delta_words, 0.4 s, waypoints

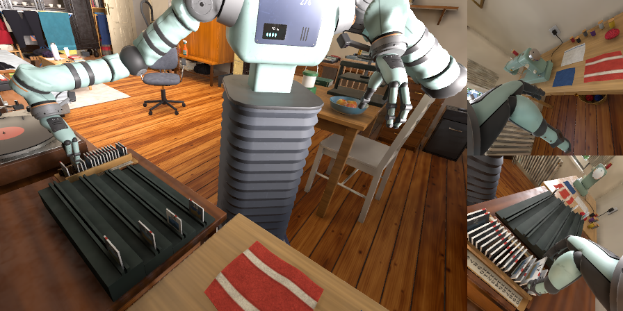R -428 376 556, -12 99 10, 76 16 -63, 30, tips 13 10 104, 12 68 105, 5 38 53. L 312 157 462, 0 100 0, -13 0 99, 81, tips 13 10 103, 18 -89 104, 3 -90 105. Base. Camera 1217, 4 52 85, 100 -7 0

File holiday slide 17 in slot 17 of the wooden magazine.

R down 5 tipnear 3 tipright 3 close 15t500508499i501492499m500500501 L right 0 tipaway 0 B500500500
